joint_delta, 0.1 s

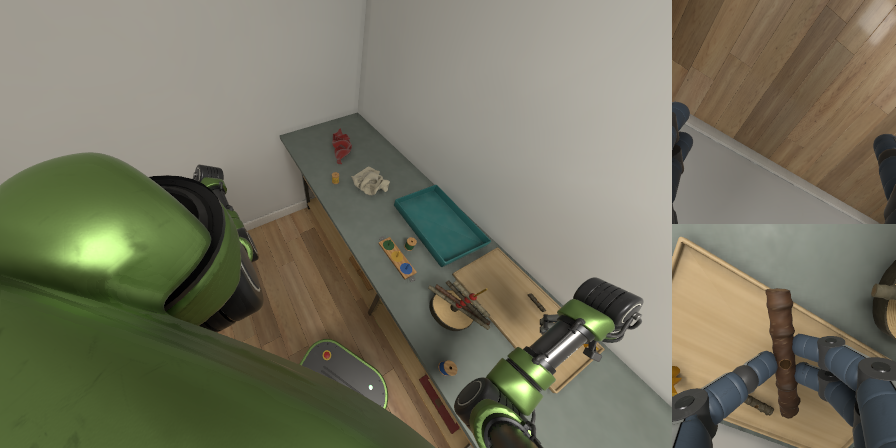R joints 20 15 103 -33 -98 -126, 515 -433 167, 0 5 -100, -9 99 5, 9, tips 0 -13 145, 12 13 147, -12 13 147. L joints 62 32 62 -38 -111 -71, 283 730 93, 0 0 -100, -100 0 0, 126, tips 0 75 145, 12 -74 147, -12 -74 147. Torso joints 681. Base. Camera 94 40 876, 48 30 -83, 53 -85 0

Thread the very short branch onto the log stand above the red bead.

R459479589534481393491t500515494i500488495m500487495 B500500500
